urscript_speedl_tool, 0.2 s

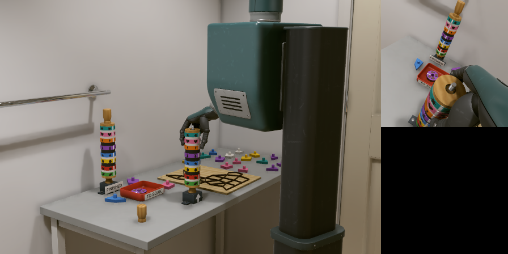R 10 352 1598, -18 96 -23, -87 -5 50, 52, tips 15 12 124, 23 80 126, 6 78 125, -10 43 56, -22 41 51. Base. Camera 557, 0 18 98, 100 0 0

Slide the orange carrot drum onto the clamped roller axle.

speedl(in_tool([0.004, 0.004, -0.036, 0.00, 0.00, 0.00]), a=5)
rq_move(94)
set_thumb([0.000, -0.025, 0.000])
set_index([0.000, 0.026, 0.003])
set_middle([0.000, 0.036, 0.002])
set_ring([0.001, -0.011, 0.016])
set_little([-0.003, 0.002, 0.008])
set_base([0.000, 0.000, 0.00])
